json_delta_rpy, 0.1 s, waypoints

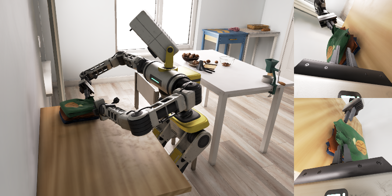R 371 -382 66, 20 91 -35, 57 19 80, 7. L 373 -194 76, 5 -93 -37, -22 35 -91, 21. Base. Camera 728 1042 710, -44 -80 -41, -88 47 3

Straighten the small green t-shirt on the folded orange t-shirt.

{"right": {"position": {"x": 0.2, "y": 0.0, "z": 0.1}, "rotation": {"roll": -0.2, "pitch": 0.3, "yaw": -0.1}, "grip": 0.04}, "left": {"position": {"x": -0.3, "y": 3.3, "z": 0.3}, "rotation": {"roll": 0.2, "pitch": 0.3, "yaw": 0.1}}, "base": {"forward": 0.2, "left": 0.0, "turn_left": 0.0}}
